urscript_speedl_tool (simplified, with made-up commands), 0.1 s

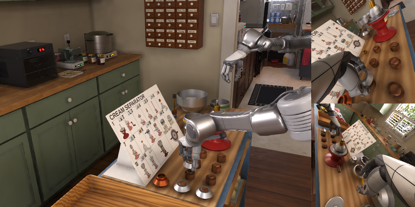R 386 412 1413, 0 100 0, -97 0 -26, 30, tips 15 28 134, 26 74 135, 7 74 136, -11 43 71. L 120 603 935, -1 100 1, 26 1 -97, 52, tips 13 -16 134, 26 -85 135, 7 -85 135, -11 -45 61. Base. Camera 679, -1 35 93, 100 2 0

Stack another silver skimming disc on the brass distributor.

right: speedl(in_tool([0.000, 0.000, 0.000, 0.00, 0.00, 0.00]), a=5)
right: rq_move(181)
right: set_thumb([0.000, 0.000, 0.000])
right: set_index([0.000, 0.000, 0.000])
right: set_middle([0.000, 0.000, 0.000])
right: set_ring([0.000, 0.000, 0.000])
left: speedl(in_tool([0.116, -0.139, -0.139, -0.11, 0.07, -0.02]), a=5)
left: rq_move(164)
left: set_thumb([0.000, 0.000, 0.000])
left: set_index([0.000, 0.000, 0.000])
left: set_middle([0.000, 0.000, 0.000])
left: set_ring([0.000, 0.000, 0.000])
set_base([0.000, 0.000, 0.00])
